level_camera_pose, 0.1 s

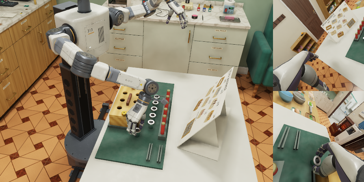R 19 899 932, 0 100 0, -65 1 -76, 37, tips 15 22 124, 24 73 125, 6 73 125, -10 40 66, -21 39 59. L 254 617 1590, 0 100 0, -78 0 62, 96, tips 15 12 123, 21 -106 124, 4 -106 125, -13 -107 122, -28 -104 102. Base. Camera 1810, 1 58 81, 100 -2 0
R505725483500600500435501424037t500500500i500500500m500500500r500500500l500500500 L564654647500600500422500562096t500500500i500500500m500500500r500500500l500500500 B500500500

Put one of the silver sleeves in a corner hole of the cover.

R505725483500600500435501424027t500504500i500494500m500494500 L563654648
